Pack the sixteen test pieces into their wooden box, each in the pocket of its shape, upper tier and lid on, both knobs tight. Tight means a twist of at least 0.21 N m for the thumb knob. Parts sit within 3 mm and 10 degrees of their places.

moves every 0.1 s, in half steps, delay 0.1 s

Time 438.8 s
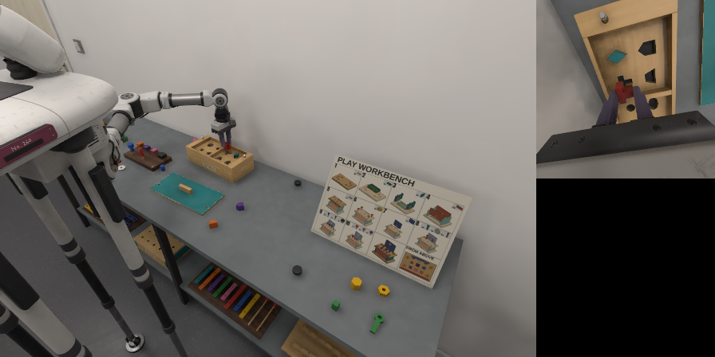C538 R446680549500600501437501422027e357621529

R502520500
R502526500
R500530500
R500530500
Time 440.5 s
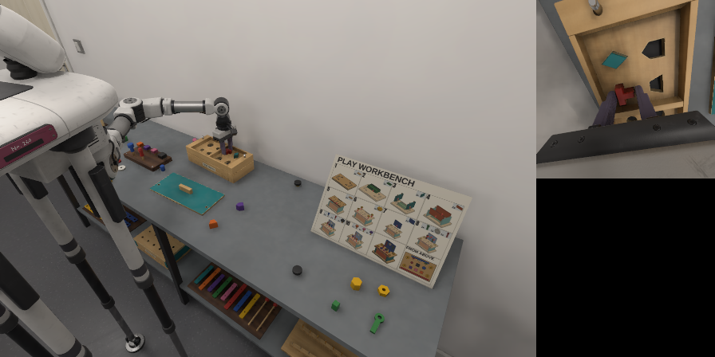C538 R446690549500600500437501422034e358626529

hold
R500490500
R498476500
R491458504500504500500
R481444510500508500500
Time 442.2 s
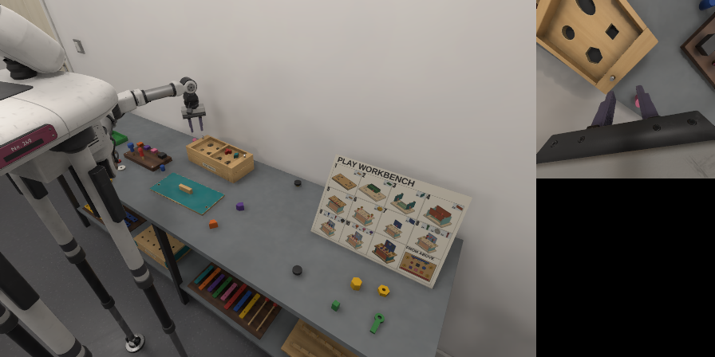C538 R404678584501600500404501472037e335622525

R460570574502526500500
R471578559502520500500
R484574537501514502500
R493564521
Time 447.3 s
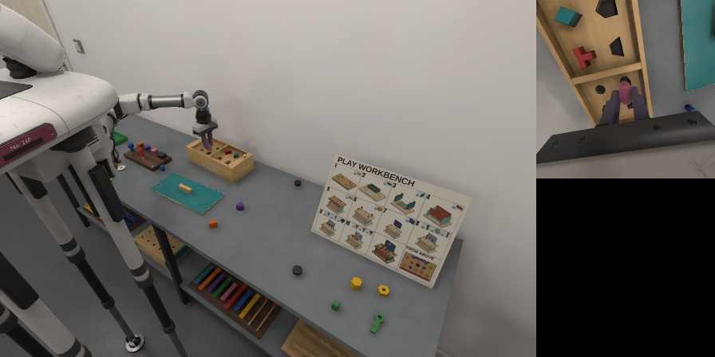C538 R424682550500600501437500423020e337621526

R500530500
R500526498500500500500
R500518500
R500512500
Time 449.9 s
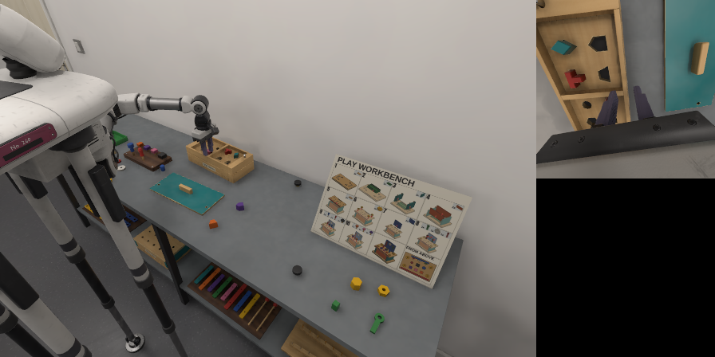C538 R428681528500600502453501412033e338619526

R518500389498470500500e534488505
R519500387498470500500e540490506
R521500388500470500500e549492509
R521500388500470500500e560488507
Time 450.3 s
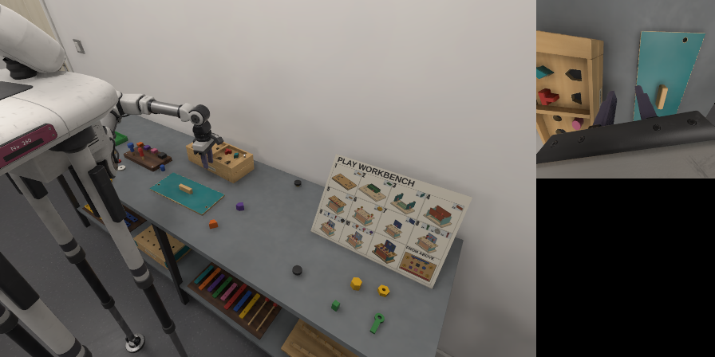C538 R432681507501600501471501404033e343617526

R520500390498468500500
R520500390498468500500
R520500390498470500500
R518502389498470500500
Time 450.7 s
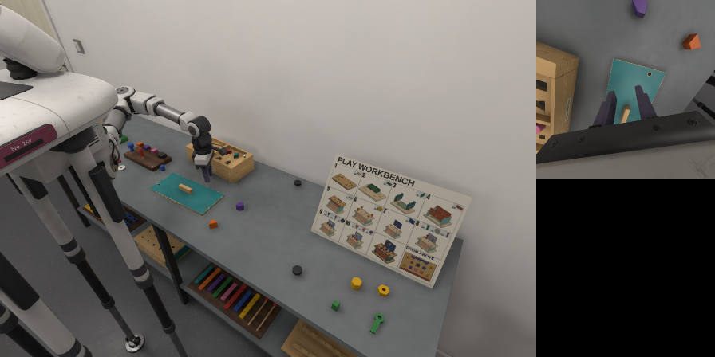C538 R436681483501600501494501400033e358613528

R518512391500470500500
R519526393500470500500
R517548403498474500500
R515564419498478500500
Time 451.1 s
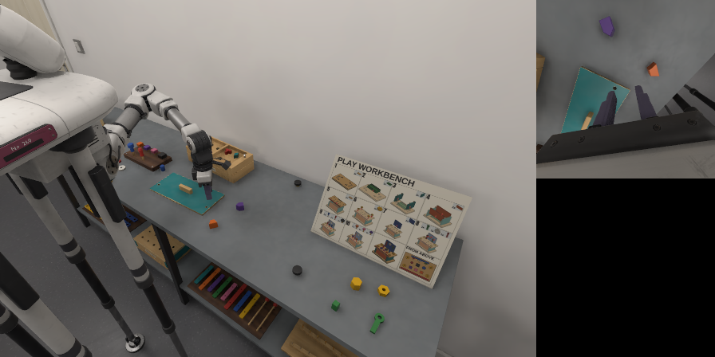C538 R440684459501600502516501401033e380611525

R509570442500484500500
R507566465500490500500
R503554482498494500500
R501538494
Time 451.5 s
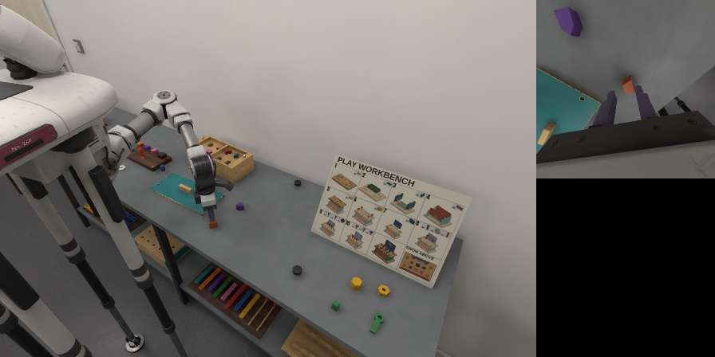C538 R443700445501600501529501404033e399619520

R500522500
R500510500
hold
hold
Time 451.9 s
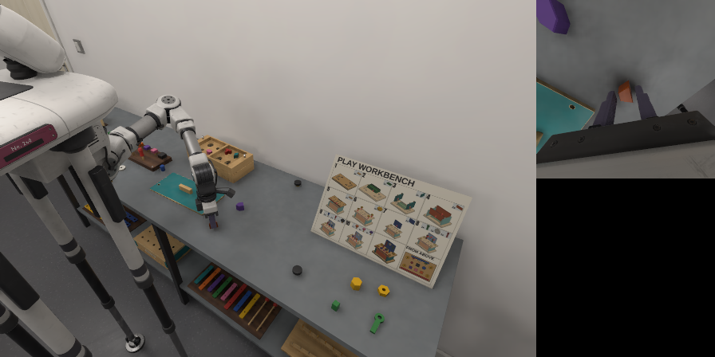C538 R443704444501600501530500405033e399621520

hold
hold
hold
R500500500500500500477
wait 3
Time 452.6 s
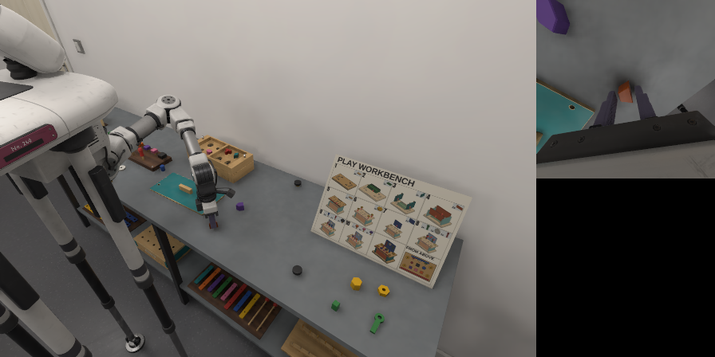C538 R443704444501600501530500405020e399621520

hold
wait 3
R500490500
R500476502
R499448504e487478501
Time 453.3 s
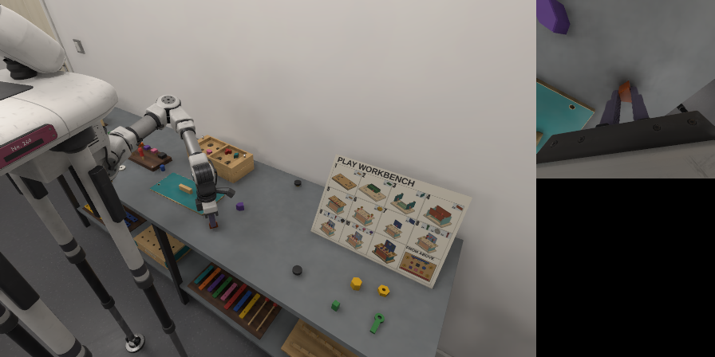C538 R443704444501600501530500405019e399621520

R500422508500502500500e476464504
R499410529500510500500e454456511
R497414553500516500500e434462514
R496432580500524502500
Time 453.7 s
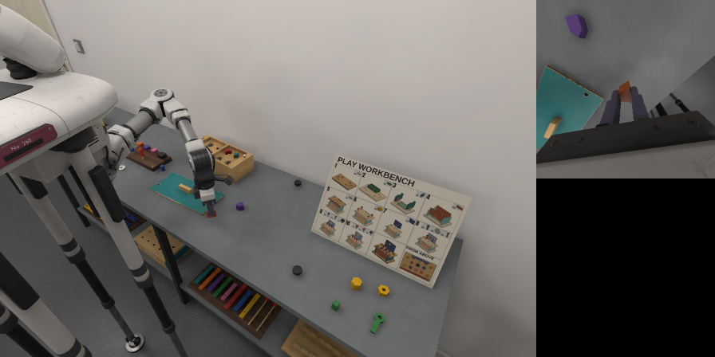C538 R443688447502600501527500404019e393614521

R497454600500530502500
R496476611500532500500
R495490614500534500500
R495498616502536500500
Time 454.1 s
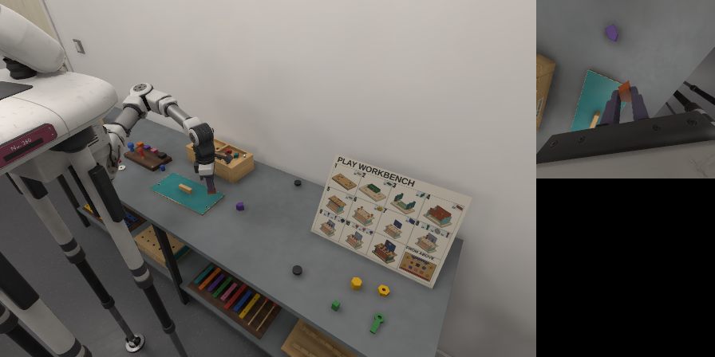C538 R442677470501600500503500400019e368612527

R493500616502536500500
R494500614502534500500
R495500614500534500500
R495500614500536500500
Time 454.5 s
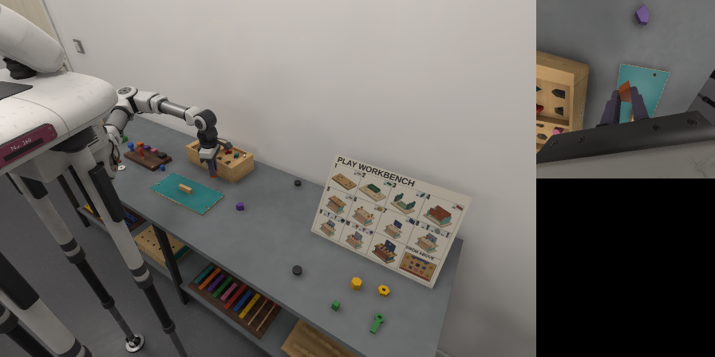C538 R441677493500600500480500402019e357615528

R494500614500536498500
R494502614502534499500
R494504614502534500500e485518500
R497508602502532500500
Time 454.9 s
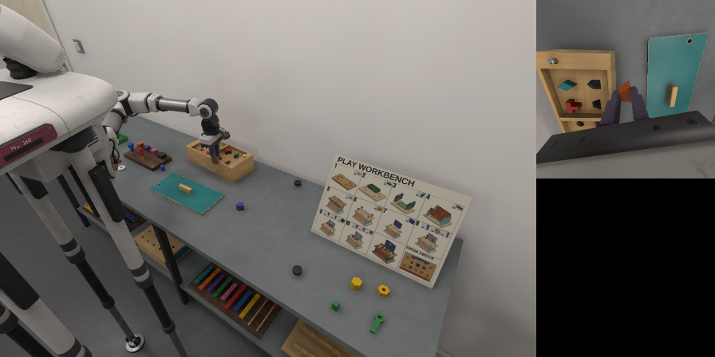C538 R439677518501600500456500410019e349618528

R496512588502526500500
R496512563502518500500
R498510539500512500500
R502506517
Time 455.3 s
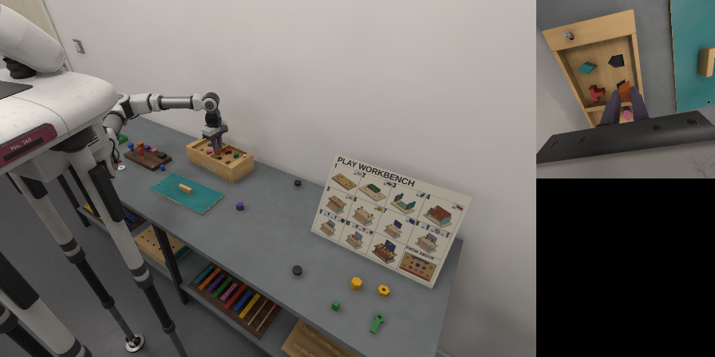C538 R438679538500600500438500421019e348622528

R501502504
R500500500502502500500
hold
hold
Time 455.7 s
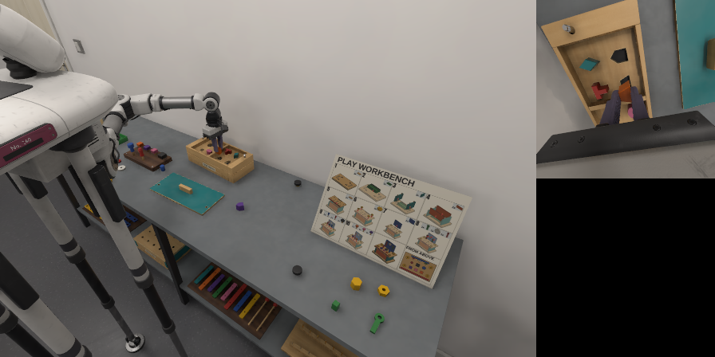C538 R438680539500600500437500423019e348622528

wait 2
R500506500
R500512500
R500520500
R500526500
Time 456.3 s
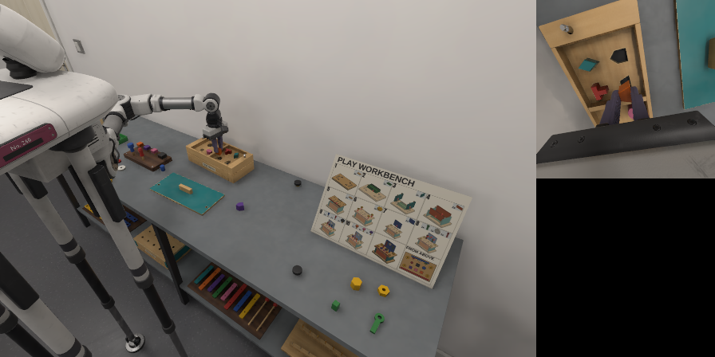C538 R438681539500600501436500423019e348622528

R500530500
R500530500
R500524500500500498500
R500518500
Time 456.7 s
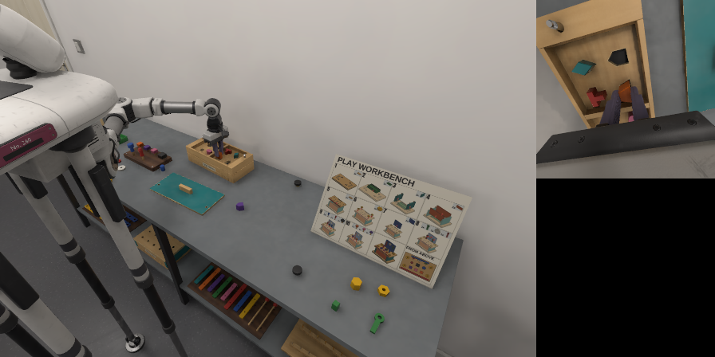C538 R438687539500600501436500423019e348625528

R500512500
R500506500
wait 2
R500502500500500500515
R500502500500500500507
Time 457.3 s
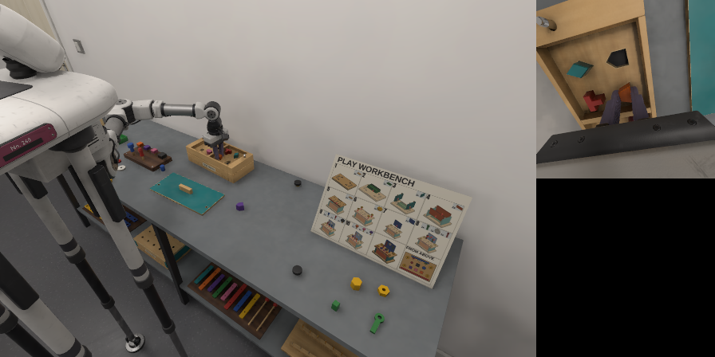C538 R438690539500600501436501423019e348627528

hold
hold
hold
hold
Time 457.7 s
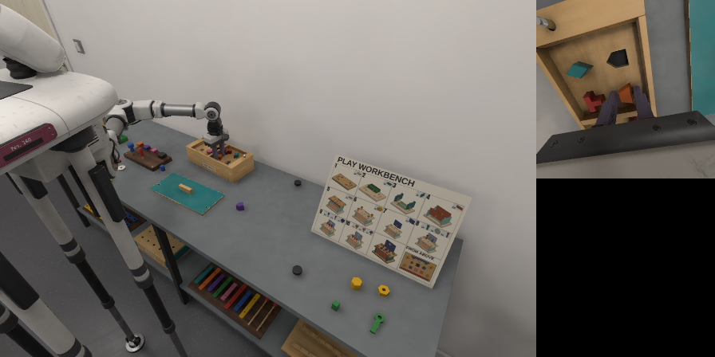C538 R438690539500600501436501423026e348627528

hold
hold
R500488500
R500474500
R501462496500504500500
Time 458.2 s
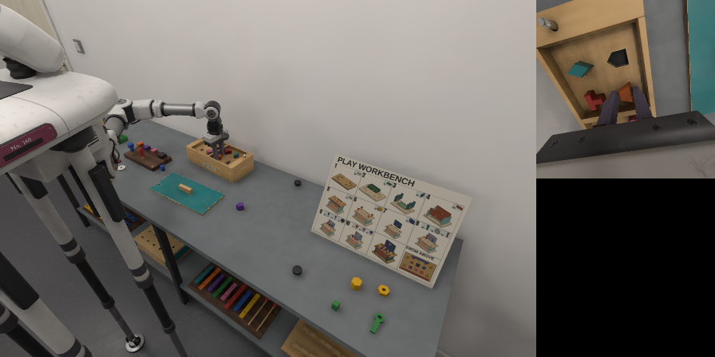C538 R438688539500600501436501423026e348626528

R505458487498512500500
R515468467500530500500
R524484446500548500510
R531496425500566500500
